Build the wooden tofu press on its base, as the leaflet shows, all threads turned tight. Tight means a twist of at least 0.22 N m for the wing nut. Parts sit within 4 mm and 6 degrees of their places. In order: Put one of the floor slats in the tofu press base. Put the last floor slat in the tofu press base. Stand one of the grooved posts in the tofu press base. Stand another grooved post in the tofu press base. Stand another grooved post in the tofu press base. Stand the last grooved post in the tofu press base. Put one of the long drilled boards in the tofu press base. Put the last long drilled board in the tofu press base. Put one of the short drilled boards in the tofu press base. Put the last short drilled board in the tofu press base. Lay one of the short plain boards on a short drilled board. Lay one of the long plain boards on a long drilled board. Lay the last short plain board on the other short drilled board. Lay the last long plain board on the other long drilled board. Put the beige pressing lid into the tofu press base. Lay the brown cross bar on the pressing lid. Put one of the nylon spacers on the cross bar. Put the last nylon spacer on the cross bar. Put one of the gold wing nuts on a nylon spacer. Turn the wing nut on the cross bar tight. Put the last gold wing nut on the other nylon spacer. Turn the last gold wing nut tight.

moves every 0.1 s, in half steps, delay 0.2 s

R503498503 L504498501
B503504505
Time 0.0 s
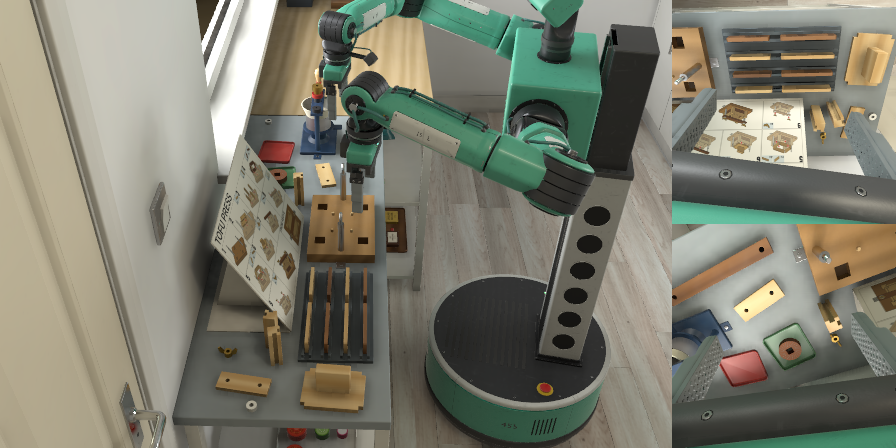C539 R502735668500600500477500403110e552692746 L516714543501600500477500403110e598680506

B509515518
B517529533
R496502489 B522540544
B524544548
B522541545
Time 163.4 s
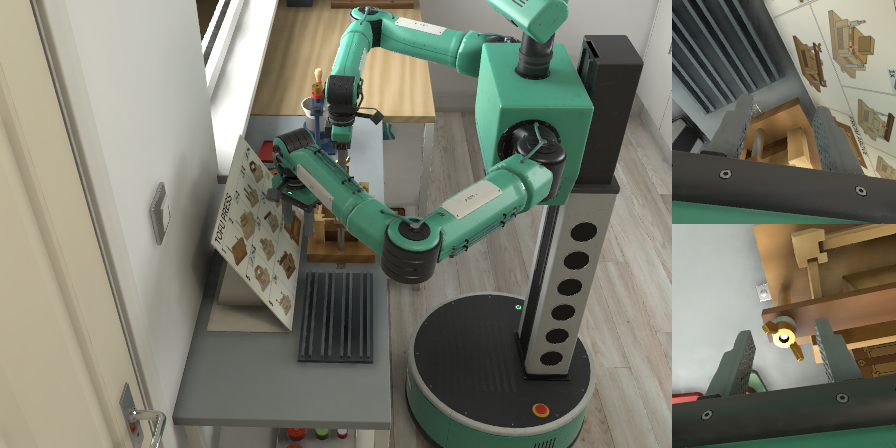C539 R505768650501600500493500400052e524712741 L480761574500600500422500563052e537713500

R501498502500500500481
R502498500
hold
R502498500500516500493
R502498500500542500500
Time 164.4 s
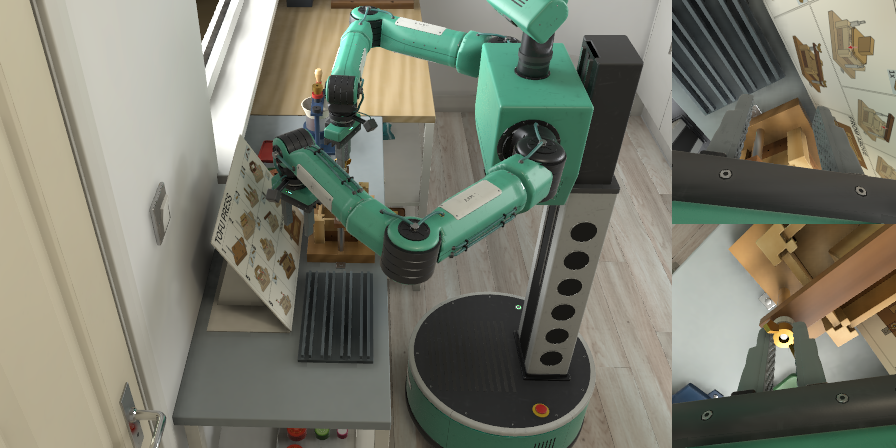C539 R505768650500600500442500418016e524712741 L480761574500600500422500563052e537713500

R506498501500594500500
R506498501500594500500
R506498501500594500500
R506498501500594500500e499494496
R506498501500594500500
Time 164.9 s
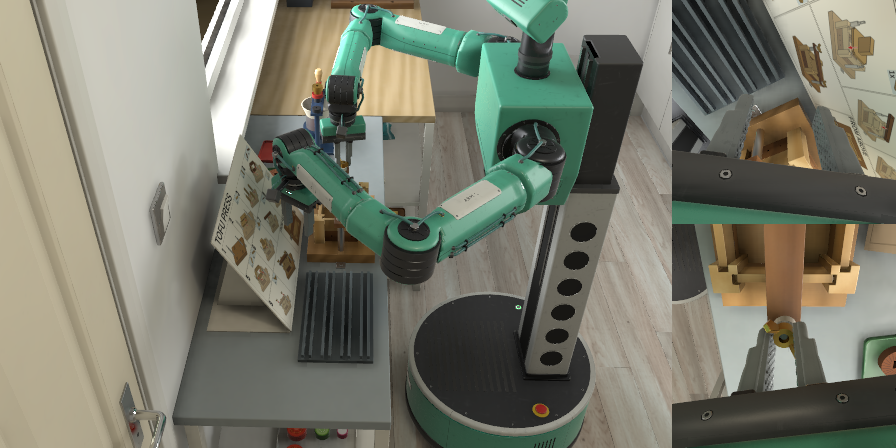C539 R505768650500600500400500494016e525711741 L480761574500600500422500563052e537713500

R506498501500582500500
R506498501500558498500
R506498501500536498500
hold
hold
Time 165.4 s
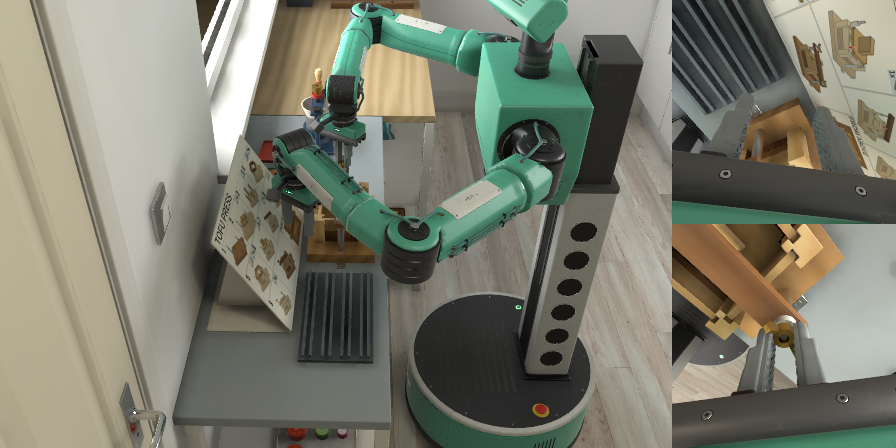C539 R505768650500600499419501559017e525710741 L480761574500600500422500563052e537713500

hold
R506498501500504500535
hold
hold
hold
R500500500
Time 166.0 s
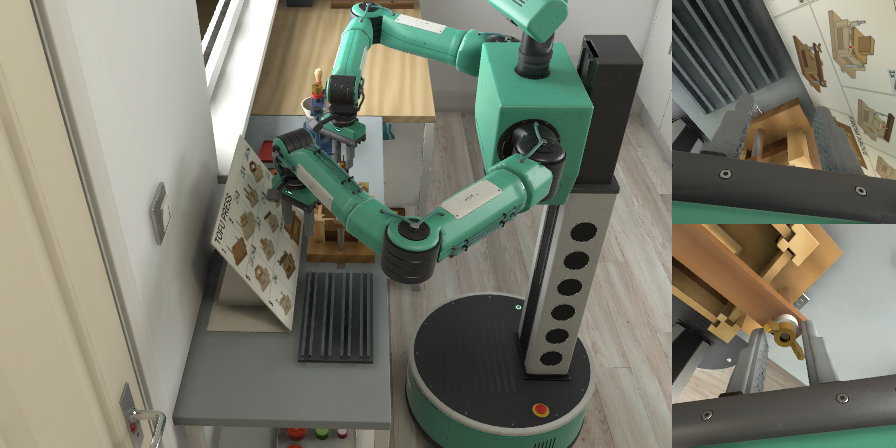C539 R506768650500600500422500563040e525709741 L480761574500600500422500563052e537713500

hold
R502492500
R501478502
R491464512e506478508
R474454531
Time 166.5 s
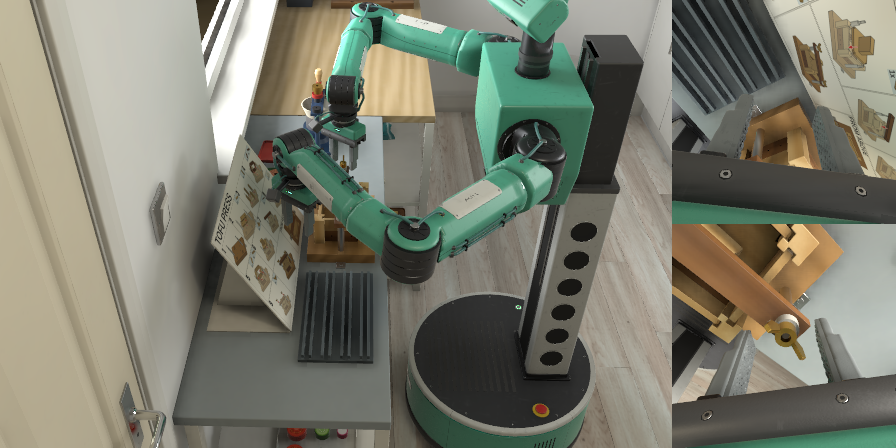C539 R506767650500600500423501563052e525709741 L480761574500600500422500563052e537713500

R455462551
R439486568
R432502576
R433508572502500500500
R447508557
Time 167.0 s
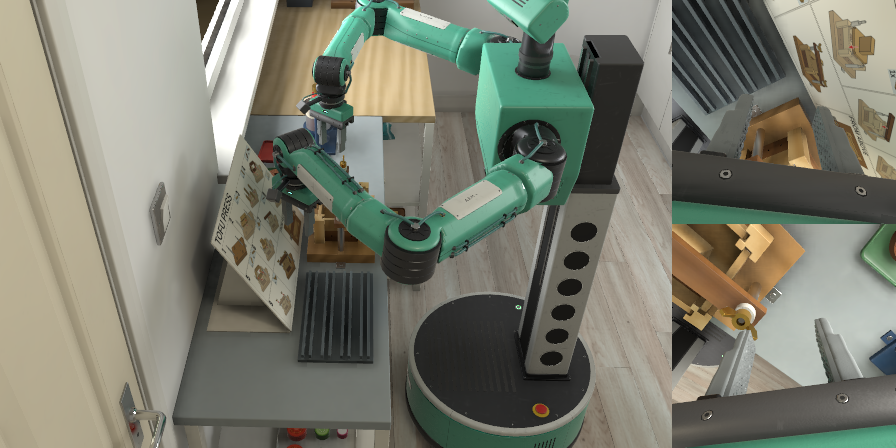C539 R496759660500600499423501563052e529706747 L480761574500600500422500563052e537713500

R466504537
R483500521
hold
R501500502
hold
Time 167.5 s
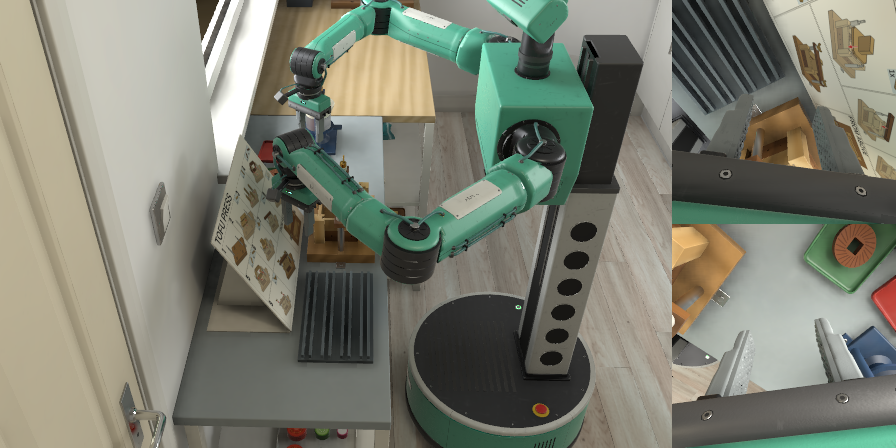C539 R483761674500600500423500563052e532708753 L480761574500600500422500563052e537713500

hold
hold
hold
hold
hold
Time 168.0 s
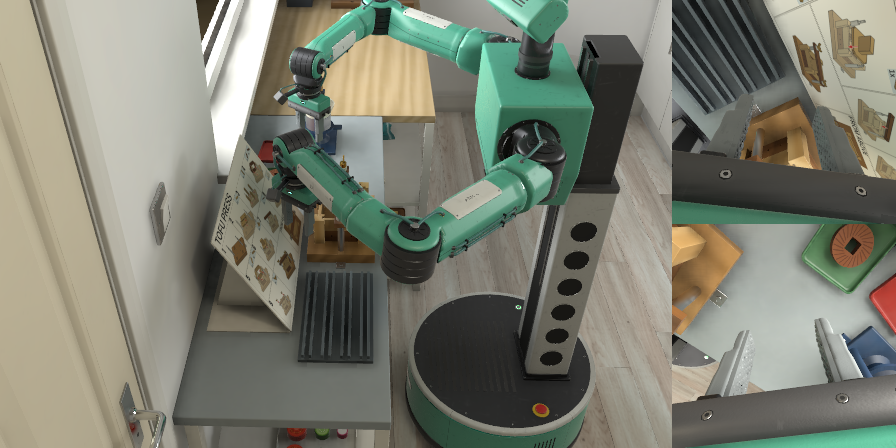C539 R483761674500600500423500563052e532708753 L480761574500600500422500563052e537713500

hold
hold
hold
hold
hold
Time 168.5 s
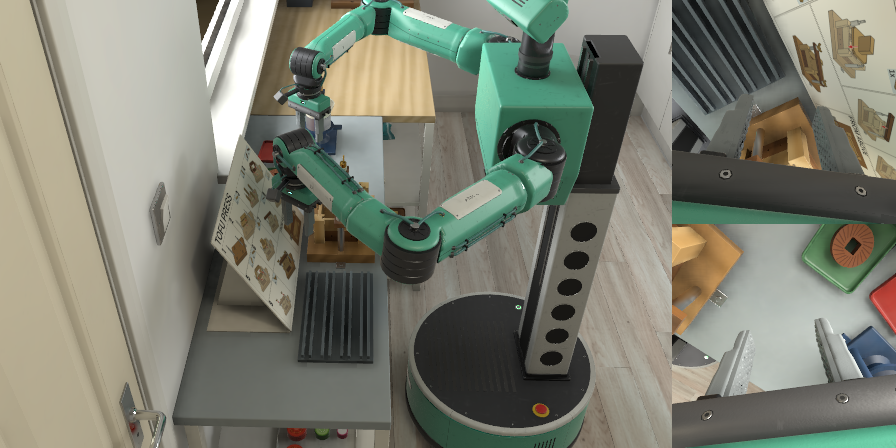C539 R483761674500600500423500563052e532708753 L480761574500600500422500563052e537713500

done
